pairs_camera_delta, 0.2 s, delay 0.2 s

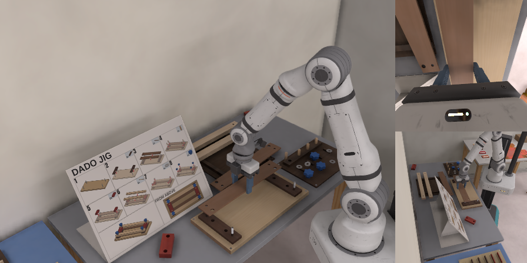R 156 190 1516, 3 84 55, 67 39 -63, 56. Base. Camera 1922, -4 -84 -55

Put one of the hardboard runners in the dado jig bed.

position x=+0 y=+9 z=+6 rotation rx=+0.0 ry=-0.2 rz=-0.1 grip=-10 | base forward=+0 left=+0 turn_left=+0.0
